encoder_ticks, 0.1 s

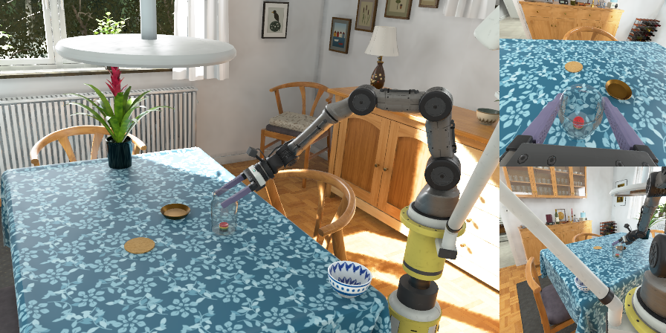R joints 9 16 70 54 -74 -34 -133, 613 35 115, 73 43 -54, 51 -86 1, 74. Camera 221 1276 722, 23 -91 -36, -96 -26 5
2147,2225,2847,2665,1211,1665,530,74

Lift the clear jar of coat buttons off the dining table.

2147,2226,2848,2663,1212,1665,529,64
